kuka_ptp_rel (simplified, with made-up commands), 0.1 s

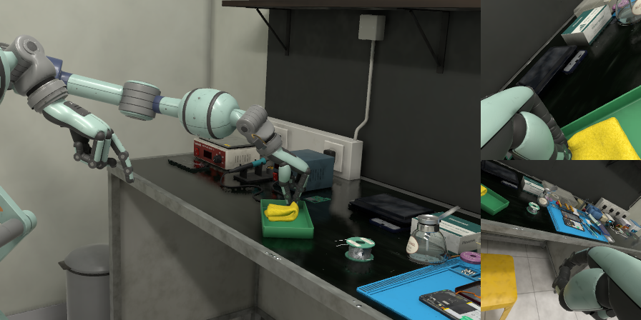R joints 92 57 -80 130 -117 84 -112, 488 -187 192, 1 0 -100, 100 9 1, 0, tips 33 78 94, 29 109 121, 5 40 64, -10 38 59. L joints 75 25 -71 47 46 -60 44, 782 294 35, 1 1 -100, -95 -31 -1, 0, tips 14 -39 125, 17 -52 126, 6 -45 63, -10 -43 56. Torso joints 319. Camera 911 -1066 460, -18 95 -23, 98 20 4

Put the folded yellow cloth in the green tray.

L: PTP_REL {A1 0.12, A2 -0.08, A3 0.13, A4 -0.48, A5 0.16, A6 0.59, A7 -0.93}
